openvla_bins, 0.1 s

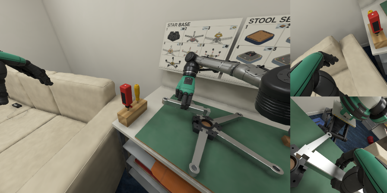R 195 41 479, -3 85 53, -42 47 -78, 24, tips 16 27 124, 24 67 125, 6 66 125, -10 43 56, -22 41 51. L -362 -21 302, 1 84 54, -20 53 -82, 96, tips 15 12 123, 21 -106 124, 4 -106 125, -13 -107 122, -28 -104 102. Base. Head 0 20. Camera 432, 0 -84 -54

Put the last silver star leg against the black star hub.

124 136 135 128 125 125 25 128 128 128 128 128 128 128 128 128 128 128 128 128 128 128 128 128 128 128 128 128 255 128 128 128 128 128 128 128 128 128 128 128 128 128 128 128 128 128 128 128 128
